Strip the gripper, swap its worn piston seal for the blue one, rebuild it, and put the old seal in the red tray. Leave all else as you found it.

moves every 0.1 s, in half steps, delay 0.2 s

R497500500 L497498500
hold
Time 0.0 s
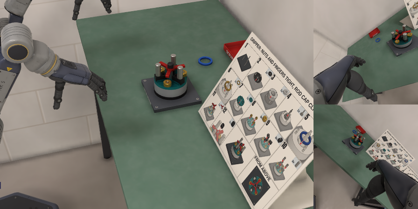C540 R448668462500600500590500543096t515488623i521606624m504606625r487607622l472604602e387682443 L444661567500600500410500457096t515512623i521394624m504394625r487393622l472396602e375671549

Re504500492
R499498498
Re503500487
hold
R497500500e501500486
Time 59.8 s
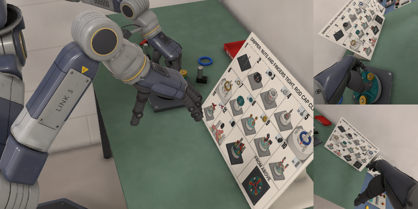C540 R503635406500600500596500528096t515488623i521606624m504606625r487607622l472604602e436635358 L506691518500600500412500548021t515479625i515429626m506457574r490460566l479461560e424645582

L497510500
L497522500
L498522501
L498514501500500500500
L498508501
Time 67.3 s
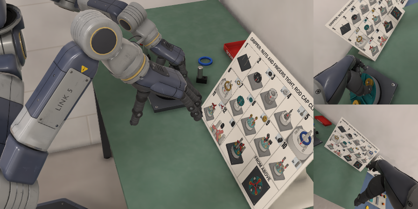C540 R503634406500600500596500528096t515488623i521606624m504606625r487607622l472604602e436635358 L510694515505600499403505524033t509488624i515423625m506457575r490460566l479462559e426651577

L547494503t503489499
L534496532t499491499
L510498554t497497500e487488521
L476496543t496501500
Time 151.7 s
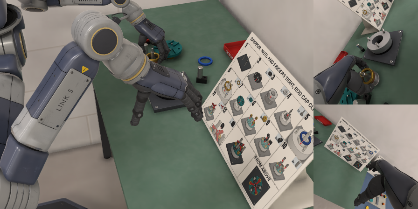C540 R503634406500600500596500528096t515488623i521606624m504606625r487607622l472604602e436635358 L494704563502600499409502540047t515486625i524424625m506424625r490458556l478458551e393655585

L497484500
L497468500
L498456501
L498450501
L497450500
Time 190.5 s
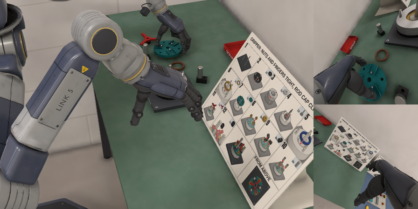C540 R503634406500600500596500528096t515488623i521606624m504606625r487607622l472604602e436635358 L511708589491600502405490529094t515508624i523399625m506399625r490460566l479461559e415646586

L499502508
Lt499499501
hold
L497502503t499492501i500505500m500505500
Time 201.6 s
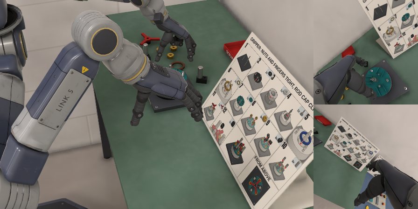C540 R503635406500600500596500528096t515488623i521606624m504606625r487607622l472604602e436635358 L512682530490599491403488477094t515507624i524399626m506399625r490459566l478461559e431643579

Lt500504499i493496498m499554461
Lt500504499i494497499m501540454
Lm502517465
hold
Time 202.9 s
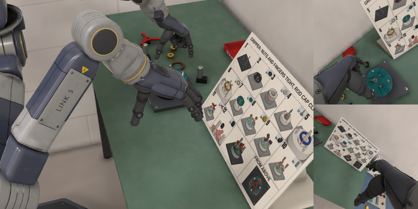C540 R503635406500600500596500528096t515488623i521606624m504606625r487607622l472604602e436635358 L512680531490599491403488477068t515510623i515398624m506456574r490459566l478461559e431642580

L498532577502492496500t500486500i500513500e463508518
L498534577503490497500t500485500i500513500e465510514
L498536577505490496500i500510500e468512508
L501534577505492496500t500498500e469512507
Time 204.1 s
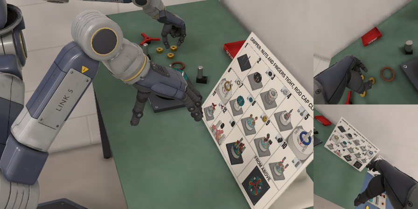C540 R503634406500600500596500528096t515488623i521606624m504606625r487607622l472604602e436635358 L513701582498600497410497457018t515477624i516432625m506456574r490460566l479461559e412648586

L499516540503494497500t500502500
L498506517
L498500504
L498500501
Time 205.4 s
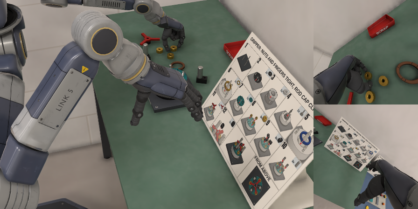C540 R503634406500600500596500528096t515488623i521606624m504606625r487607622l472604602e436635358 L513712595500600500412500452021t515478624i515428625m506456575r490460566l479461560e411651584

Lt500495500i500505500
hold
Li500506500
Lt500496500i500506500
Lt500497500i500506500
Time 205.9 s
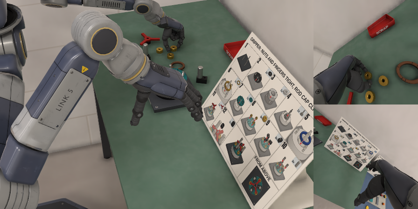C540 R503634406500600500596500528096t515488623i521606624m504606625r487607622l472604602e436635358 L513712595500600500412500452016t515475624i515432626m506456575r490460566l479461560e411651584

Lt500496500i500501499
Lt500498499i500505498m500500499r500500499
Lt500493498i501508497m500500497r500500498l500500498
Lt501490497i502513497r500500497
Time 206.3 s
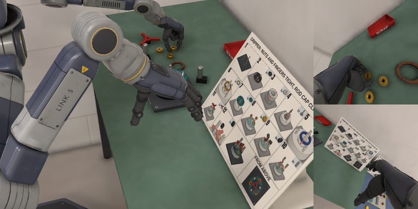C540 R503634406500600500596500528096t515488623i521606624m504606625r487607622l472604602e436635358 L513712595500600500412500452012t515473625i515435626m506456575r490460566l479461560e411651584

Lt501489497i502511497m500500497r500500497l501500497
Lm500500497r500500497
Lm500500497r500500497l501499498
Lm500500497r500500497l500500498
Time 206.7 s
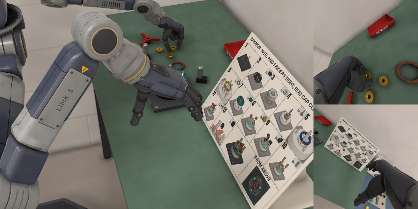C540 R503634406500600500596500528096t515488623i521606624m504606625r487607622l472604602e436635358 L513712595500600500412500452011t515472624i516437625m506456571r490460563l479461557e411651584

hold
Lm500500497r500500497l500500498
L497494500
L497488500m500500497r500499497l500499498
L494474484500496500500
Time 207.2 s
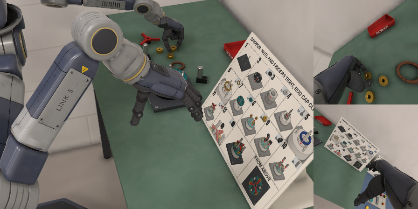C540 R503634406500600500596500528096t515488623i521606624m504606625r487607622l472604602e436635358 L513712595500600500412500452011t515473624i516437625m506456568r490460560l479460554e411651584

L489462455500488500500m500500497l500499498e498498504
L483458429500480500500m500499498r499499499e500504497
L479460411500476500500e510512487
L477462400498474501500e521516478
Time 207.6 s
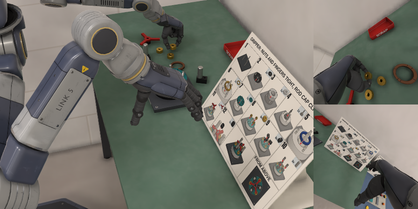C540 R503634406500600500596500528096t515488623i521606624m504606625r487607622l472604602e436635358 L513709592500600500413500450011t515472624i516437625m507456565r490459557l479459553e410651585

L477464397498472501500t502489497r500499499l500499499e531514475
L477466397500472500500e541510471
L476466398501474502500e550508467
L476466398500474503500e559506462
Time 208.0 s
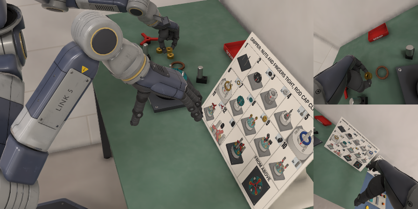C540 R503634406500600500596500528096t515488623i521606624m504606625r487607622l472604602e436635358 L508700573500600500424500435011t515472624i516437625m507455563r490458557l478459551e414654581

L476470398498472501500e564504455
L478478407498474501500
L481494420500478503500
L485502445501486502500
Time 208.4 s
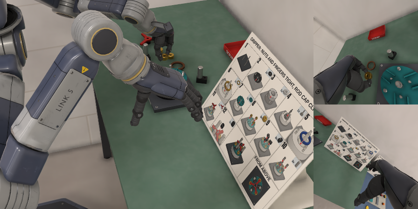C540 R503635406500600500596500528096t515488623i521606624m504606625r487607622l472604602e436635358 L503692548501600500441500419011t515472624i516437625m507455563r490458556l478458551e425655573

L492502475500494500500
hold
hold
hold
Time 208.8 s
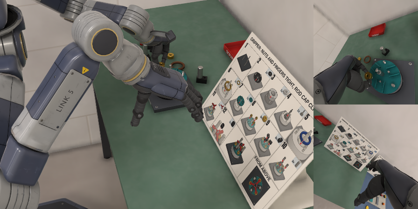C540 R503635406500600500596500528096t515488623i521606624m504606625r487607622l472604602e436635358 L501691536500600500450501413011t515472624i516437625m507455563r490458556l478458551e432657565

hold
hold
hold
hold
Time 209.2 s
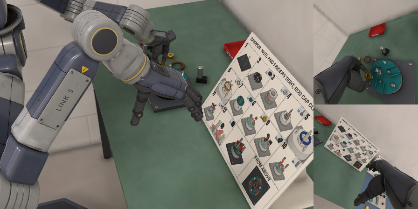C540 R503635406500600500596500528096t515488623i521606624m504606625r487607622l472604602e436635358 L501691536500600500451500413011t515472624i516437625m507455563r490458556l478458551e432657565

L497510503
L497518503
L497518503
L497514503500502500500
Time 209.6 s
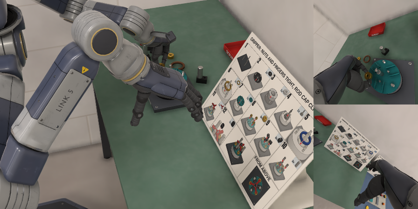C540 R503635406500600500596500528096t515488623i521606624m504606625r487607622l472604602e436635358 L501693536500600500450500413011t515472624i516437625m507455563r490458556l478458551e431657565

L498508501500518500500e487496516
L498500501500536500500e477494529
L497498500499546498500
L497498500499546498500
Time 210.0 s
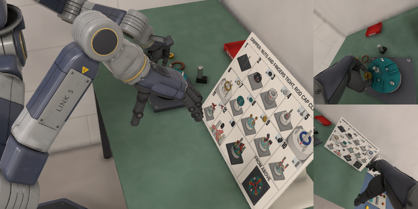C540 R503634406500600500596500528096t515488623i521606624m504606625r487607622l472604602e436635358 L501695536500600500442500418011t516472624i516437625m507455563r490458556l478458551e429658566

L497498500500546500500e470490535
L497498500500544500500t501493499i501508498r500499500
L497498500500526500500t500498500i500503500r500499500
L497498500499508498500t500501500i500499500r500501500
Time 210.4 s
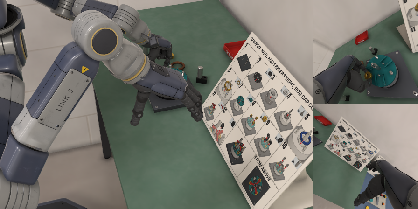C540 R503635406500600500596500528096t515488623i521606624m504606625r487607622l472604602e436635358 L501695536500600500418500443011t516472624i515436625m507455563r490458556l478458551e423657573

Lt499502500i500498500r500501500
L497500500t500504500i501497500
Lt500505500i501497500
Lt499508500i500490499m500501505r500502503l500502504
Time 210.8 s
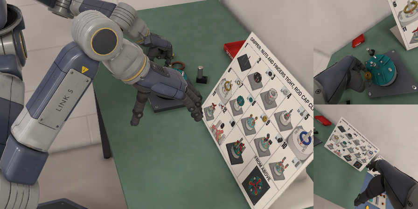C540 R503634406500600500596500528096t515488623i521606624m504606625r487607622l472604602e436635358 L501695536500600500414500449014t516473624i515434626m507455563r490458556l478458551e420656576

Lm500502507r500501506l500501503
Lt499505500i499494500m500502508r500501505l501502506
Lm500500506r500500503l501501502
L500498503i500498501m500499504r500500502l501502503
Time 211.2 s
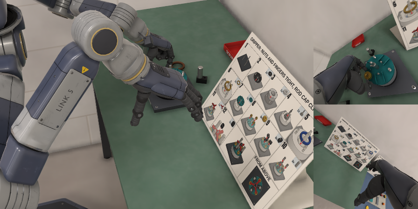C540 R503635406500600500596500528096t515488623i521606624m504606625r487607622l472604602e436635358 L501695536500600500414500449025t515481624i515425625m507457569r490460560l478459554e420656576

L509498505503500497500r500500502l501501503
L517496512503500495500r500500502
L515494521502496496500i500495500r500500502l500500502
L510494531500490497500r500500502
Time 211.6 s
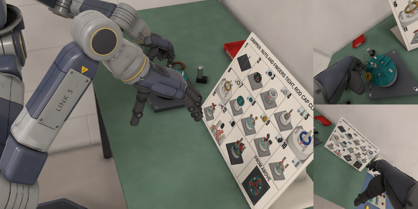C540 R503634406500600500596500528096t515488623i521606624m504606625r487607622l472604602e436635358 L502695536501600501414502449025t515482624i515429625m507456573r490460563l479461558e420656576

L511496532502488499500i500499500m500500501r500500502l500500501e504492505
L517498530502488499500t500495500i500501500e513490503
L529498526499488498500t501492500e520490496
L540498517499488498500t504490500e531488490
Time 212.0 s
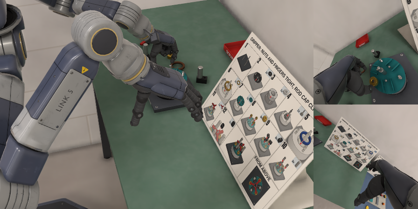C540 R503634406500600500596500528096t515488623i521606624m504606625r487607622l472604602e436635358 L505694542502600502417503444035t513490624i515422625m507456574r490460565l479461559e421655576

L541498487500488500500t505491500
L528500462500488500500t501498500
L492498455502488499500t500502500
L458498467502490499500
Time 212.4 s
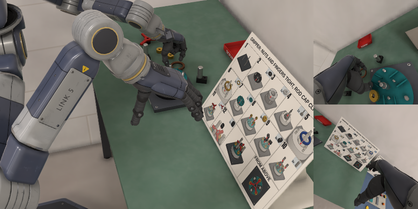C540 R503635406500600500596500528096t515488623i521606624m504606625r487607622l472604602e436635358 L513695542502600501423503437025t516480624i515423625m507456574r490460566l479461559e427653574

L448498491500490500500
L455500514500488500500e476510509
L468504527500490500500t497502500e477504513
L483506532t494501500
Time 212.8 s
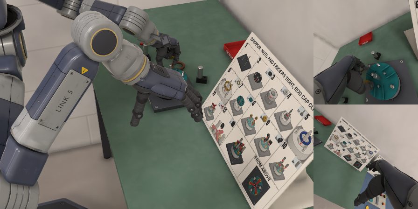C540 R503635406500600500596500528096t515488623i521606624m504606625r487607622l472604602e436635358 L506694537503600502428504430027t519482624i515424625m507456574r490460566l479461559e428655570

L498504535501498502500t493497500
L512500534t494493500
L530498533t497491500
L540494524t501490500
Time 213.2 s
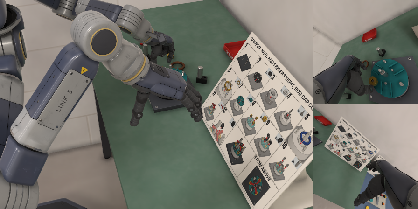C540 R503634406500600500596500528096t515488623i521606624m504606625r487607622l472604602e436635358 L503695542502600502431503428035t513490624i515424625m507456574r490460566l479461559e424656573

L543496493t503494500
L535498464t503500500
L500498453e526496481
L464498460t502503500e498506494
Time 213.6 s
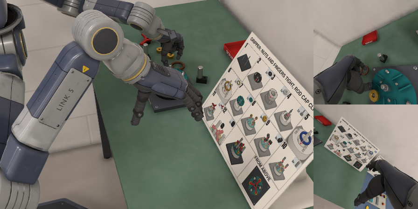C540 R503635406500600500596500528096t515488623i521606624m504606625r487607622l472604602e436635358 L512695544502600502431503428025t513480624i515424625m507456574r490460566l479461559e428654572

L450500484e478514505
L454504510
L468504524t497502500
L483504532t494500500
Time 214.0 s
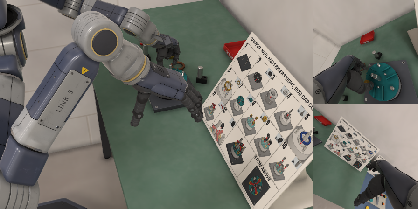C540 R503635406500600500596500528096t515488623i521606624m504606625r487607622l472604602e436635358 L507694537503600503431504428027t518481624i515424625m507456574r490460566l479461559e430655570

L500502534t493497499
L514500535t494494499
L528496534t497491499
L540492524t501490500
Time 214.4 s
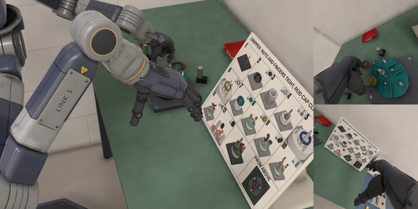C540 R503634406500600500596500528096t515488623i521606624m504606625r487607622l472604602e436635358 L503695541502600502431503428035t515489625i515424625m507456574r490460566l479461559e424656572

L543494493t503493500e540480488
L535496464t503500500e546484477
L500498453e525498480
L464498460t502503500e497512490
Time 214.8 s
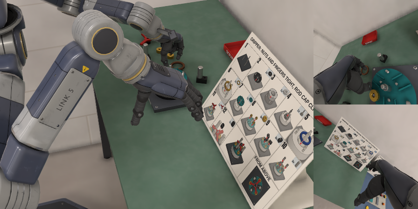C540 R503635406500600500596500528096t515488623i521606624m504606625r487607622l472604602e436635358 L511695545502600502431503428025t512480624i515424625m507456574r490460566l479461559e429653572

L450500484e477516503
L454506510e467516514
L469506525t497503501e469510515
L483506532t494502501e476504515
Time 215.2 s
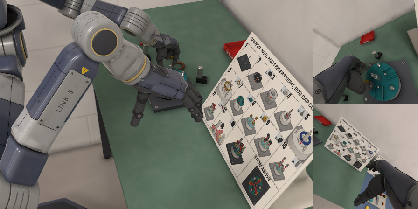C540 R503635406500600500596500528096t515488623i521606624m504606625r487607622l472604602e436635358 L506694537503600503431504428026t519481624i515424625m507456574r490460566l479461559e430655570

L500502534t493497500e486498514
L512500534e496494511
L528496534t497491499e508488506
L540492524t501490499e520484502
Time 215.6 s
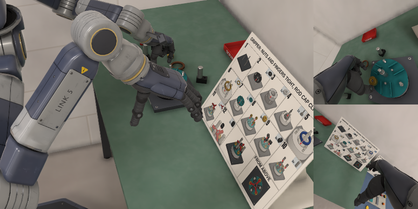C540 R503635406500600500596500528096t515488623i521606624m504606625r487607622l472604602e436635358 L503695542502600502431503428035t513490625i515424625m507456574r490460566l479461559e424656573

L543494493t503493500e538484487
L535496464t503499500e545488473
L500498453t503502500e523500478
L465498461e497510490
